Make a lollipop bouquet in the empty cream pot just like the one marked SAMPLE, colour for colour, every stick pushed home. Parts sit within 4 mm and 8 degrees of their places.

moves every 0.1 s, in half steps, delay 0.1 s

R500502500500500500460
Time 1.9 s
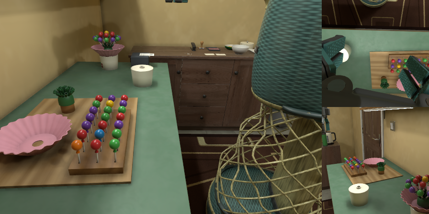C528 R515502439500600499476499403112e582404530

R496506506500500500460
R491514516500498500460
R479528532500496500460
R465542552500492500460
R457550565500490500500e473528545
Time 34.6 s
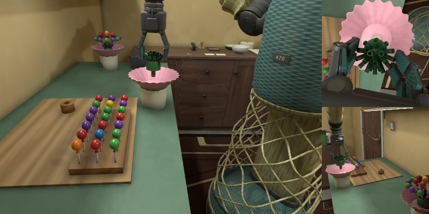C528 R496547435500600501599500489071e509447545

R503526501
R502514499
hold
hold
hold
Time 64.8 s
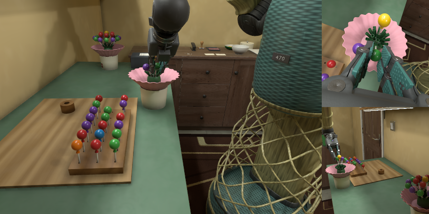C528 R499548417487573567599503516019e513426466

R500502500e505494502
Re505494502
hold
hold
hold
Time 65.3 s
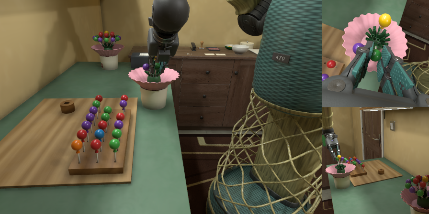C528 R499548417487573567599503516019e514426466

hold
R496502499501510502500
R487502498501522502500
R480502498500530500500
R477504500500534500500e485514511
R475504502500534500500
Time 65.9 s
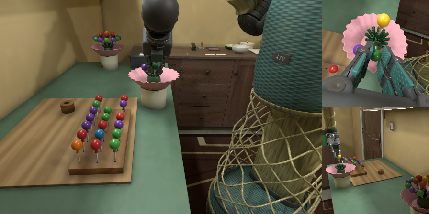C528 R496548417499573568600503499019e511429466

R476504504500534500500
R477504506500534500500
R479504507499532503500
R482504508499530503500e488508521
R486504509500526500500
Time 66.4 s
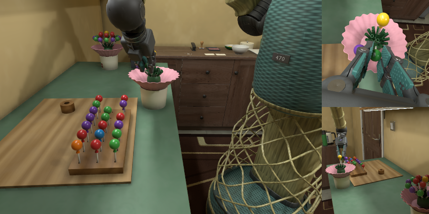C528 R490548418520573565594503467019e507433469

R492504507500514500500
R497504503
hold
hold
R501504502500500500510
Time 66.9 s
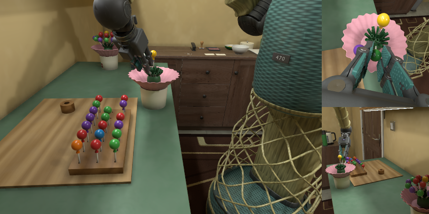C528 R488548418527573563591503459019e506433470

hold
hold
hold
R498494494
R495484487
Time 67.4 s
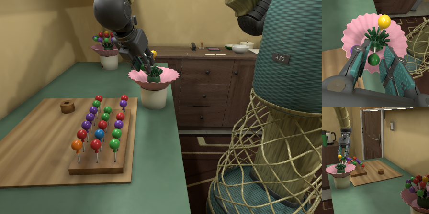C528 R488548419527573563591503458029e506433470

R488472472498498501500
R480458460494496502500
R475456458487492505500
R474470467479486505500e508486529
R476486479473482507500e500488551
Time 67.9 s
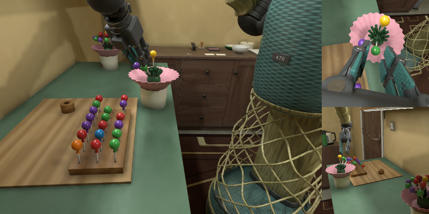C528 R483539410522578559593502463029e509430471

R477500489469480508500
R482508496469480508500
R487512498469480508500
R487514498469480508500
R485520501468480507500
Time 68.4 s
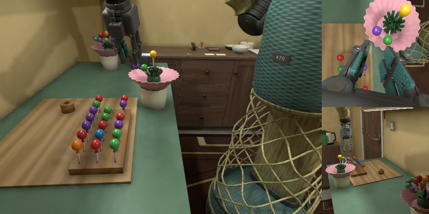C528 R478539407507593537598501480029e508429487

R485526501468480507500
R485530501469480508500
R488538502469480508500e487526574
R488550502470480506500e481536574
R488566502472482505500e478540558
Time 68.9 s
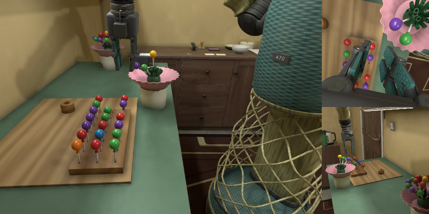C528 R474547408495599510600505498029e504436505

R489582499479486505500e477540537
R496578499487492505500e479536518
R498558501492498503500e485522505
R501534502
R502516499
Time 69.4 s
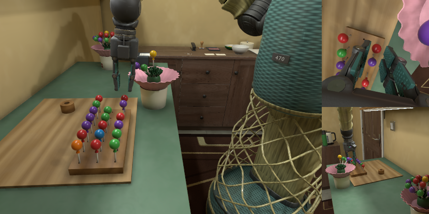C528 R472564408492600495599508506029e498444509

R502506499
hold
hold
R500510500
R501518497
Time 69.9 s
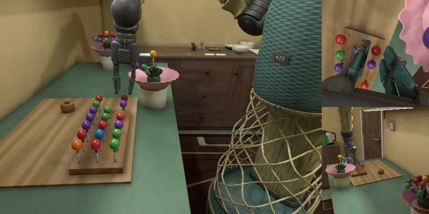C528 R472565408492600495599509506029e498444509

R501526497
R499528498500498500500
R499524498
R500520500
hold
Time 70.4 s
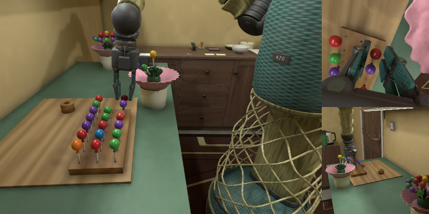C528 R472571407492600495599508507029e496446506

R502504499
hold
R502502499500500500482
hold
hold
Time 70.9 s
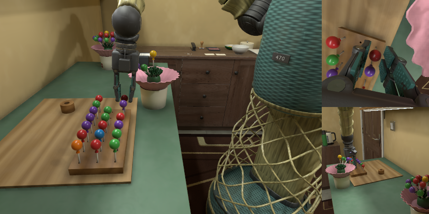C528 R472572408492600495599508507022e496446506

hold
R500494500
R500480500e508492516
R503458501e515486525
R505438502e522476528
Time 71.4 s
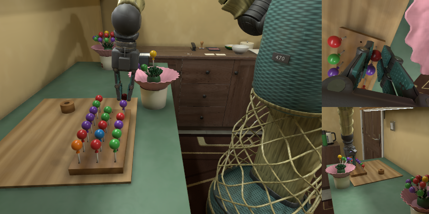C528 R472569408492600495599508507019e498445508

R506420504502504499500e529466530
R509404508506506498500e535460528
R514398510509508497500e541452522
R522398514514514497500e544448510
R529406518520520495500e543446496
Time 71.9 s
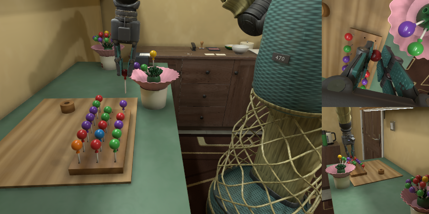C528 R475544410493600499600507502019e507434515

R532422519523524494500e542448481
R532444519523526494500
R532460519525528494500
R532474521525528492500
R535486522525528494500
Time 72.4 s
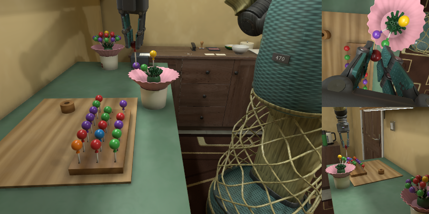C528 R483527416500598520598504480019e516423508

R532508527523526494500
R532536531519522494500e501494478
R526548531513514495500e492504488
R512544523e492506496
R506528511502502499500e496504501
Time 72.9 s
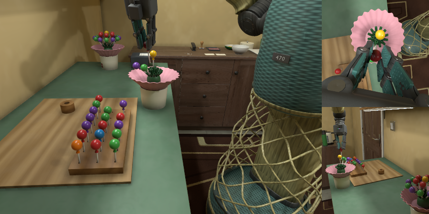C528 R491533423510593535593504463019e516421502

hold
R502504499
hold
R500502500
R498502501
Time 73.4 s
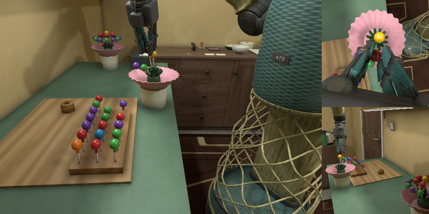C528 R491535424510593535592504462019e516422502

R496506501501500497500
R496508501502500495500
R498510501
R500510500
R502510499
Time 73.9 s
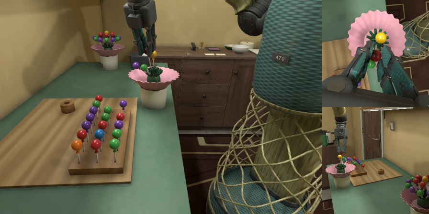C528 R490537424512592536592502462019e514423501

R503510501
R501510502
R501512504
R503512503
R503512503
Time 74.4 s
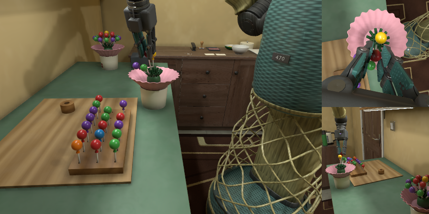C528 R491539425512592536593502462019e514424501

R503512503
R503512503
R503510503
R503510503
R501510504
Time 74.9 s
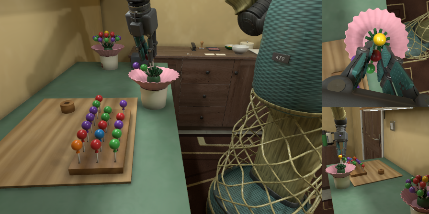C528 R491542426512592536593502462019e513424501

R501508502
R500502500
hold
hold
hold
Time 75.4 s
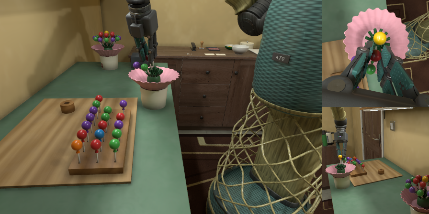C528 R491542426512592536592502462019e513424501

hold
hold
R500502500500500500510
hold
hold
hold
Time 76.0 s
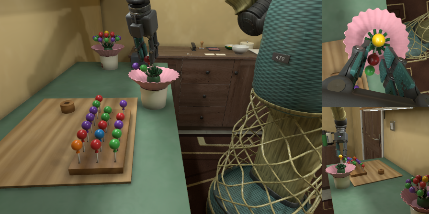C528 R491542426512592536592502462029e513424501

hold
R501494496
R497482491
R492468482498498501500
R487462473496496501500
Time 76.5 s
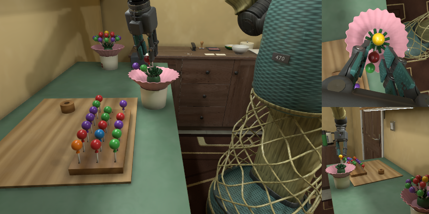C528 R490538424512593536593502463029e514423501

R481478462491490503500
R472508455483482506500e489512504
R469532452479476507500e477524508
R466542450475474508500
R468542450475474506500
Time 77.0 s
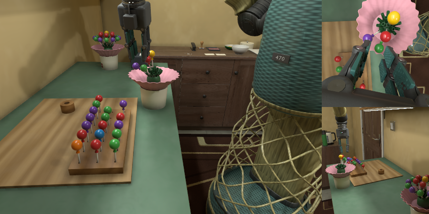C528 R483540412502598522598503478029e510427500

R471540451475474506500
R469546452475474508500
R467554452475474508500e468538511
R473566457477478508500e464544506
R478578467483482506500e467542496
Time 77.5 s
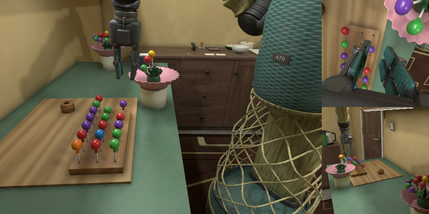C528 R474553400493600501600507501029e502437500

R489572480489488504500
R497552491
R501530497496498501500
hold
hold
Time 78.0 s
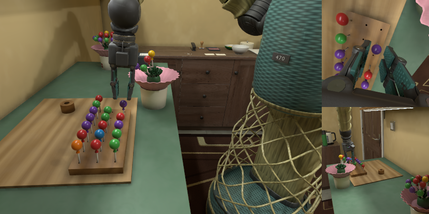C528 R473565397492600495599508506029e498443497

R500504500
R500510500
R500518500
R500526500
R500528500
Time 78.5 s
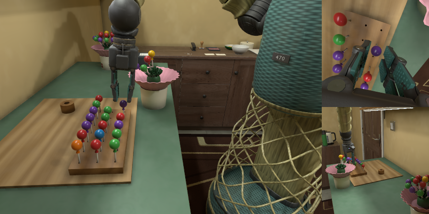C528 R473569397492600495599508506029e497444496

R501524502
R502520499e496508501
R502512499
hold
hold
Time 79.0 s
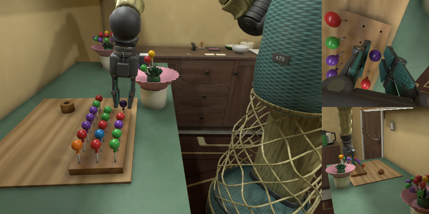C528 R473572397492600495599508506029e496446495

R502502499500500500483
hold
R500502500
hold
R500498500
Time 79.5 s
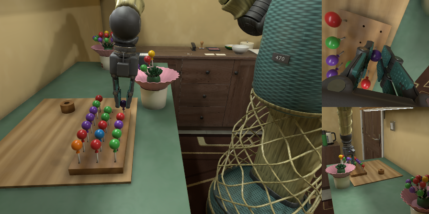C528 R473572397492600494599508506019e496446495

R500486500500500500492
R503470501
R505448502502500499500
R510430505506500500500e524464521
R520416508515500501500e534454505
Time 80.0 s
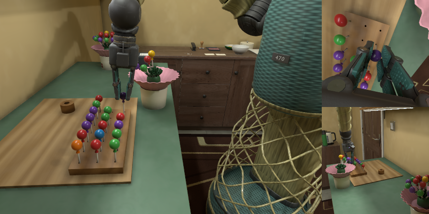C528 R474561398492600496599508506019e499441499

R529414509525502500500e542444481
R537430511534502501500e542444456
R541448509538500500500
R539464510538500500500
R539472510539500502500
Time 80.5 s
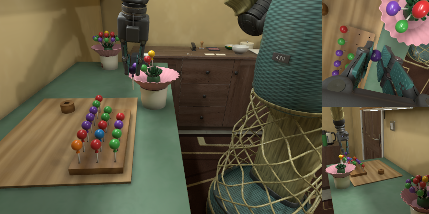C528 R483543401491597524599507508019e509428488

R542478511539500502500
R541484509539500502500
R539488510540500499500e529484423
R539492510540500499500e525490426
R537502517536500500500e525494430
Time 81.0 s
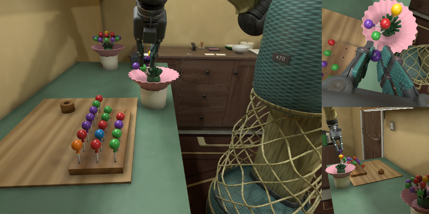C528 R495538405490580559599504510019e517422467

R534512524534502501500e520498440
R520520527522500501500
R506524523509500501500
R499516517
hold
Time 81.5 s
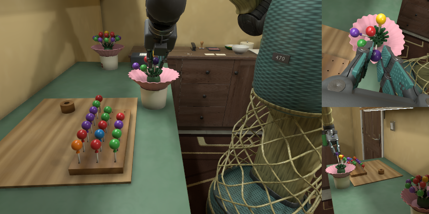C528 R498542411490572569599504510019e519423459

hold
R501502497
hold
hold
R501504502
R499506504502500499500
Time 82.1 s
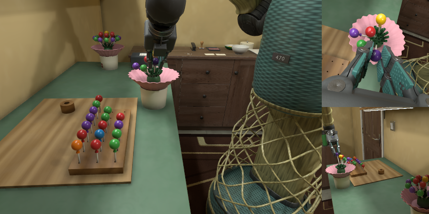C528 R498542411490572569599504510019e519423459

R496508508
R496508508
R500508506
R501508504
R501508502
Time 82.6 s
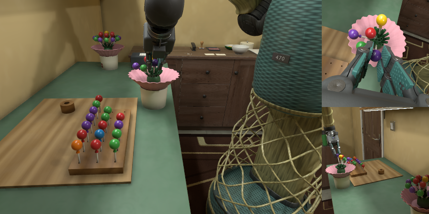C528 R497544412490572569599503510019e518424459

R501510504
R501510508
R501508508
R501508508
R501510508
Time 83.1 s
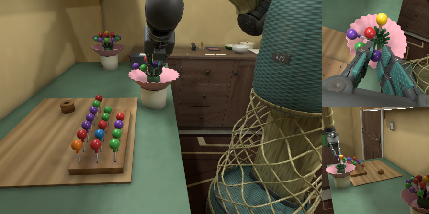C528 R498546414490572569599503510019e518424460

R499510509
R498510507
R500510506
R500508506e495500510
R499506504e496500512
